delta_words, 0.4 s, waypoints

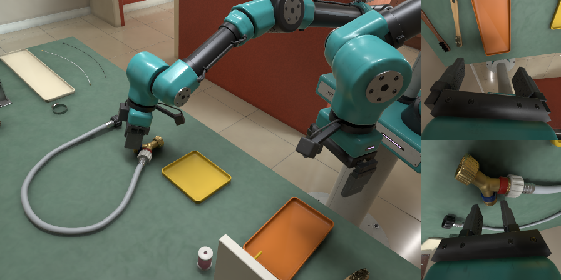R -166 572 676, -26 96 -12, 20 -7 -98, 37. L 242 408 430, 0 100 0, -43 0 90, 94. Camera 617, 4 64 77, 100 -6 0

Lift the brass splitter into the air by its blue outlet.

R left 7 down 24 near 3 tipaway 0
